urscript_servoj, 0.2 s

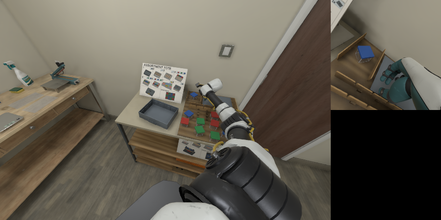R joints 17 60 59 33 -55 37, 403 -767 108, 3 -5 -100, 57 -82 6, 13, tips 15 33 125, 24 61 125, 6 61 126, -10 40 66, -21 39 60. Torso joints 395. Base. Head -40 43. Camera 61 -59 661, 55 -46 -69, -64 -77 1
servoj([0.2916, 1.0447, 1.0373, 0.5774, -0.9562, 0.6373])
rq_move(221)
set_thumb([0.015, 0.033, 0.125])
set_index([0.024, 0.061, 0.125])
set_middle([0.006, 0.061, 0.126])
set_ring([-0.010, 0.040, 0.066])
set_little([-0.021, 0.039, 0.060])
set_torso([0.395])
set_base([0.000, 0.000, 0.0000])
set_head([-0.6899, 0.7544])

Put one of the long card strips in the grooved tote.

servoj([0.2403, 1.0331, 1.0393, 0.5708, -0.9097, 0.6683])
rq_move(220)
set_index([0.023, 0.061, 0.126])
set_base([0.000, 0.000, 0.0001])
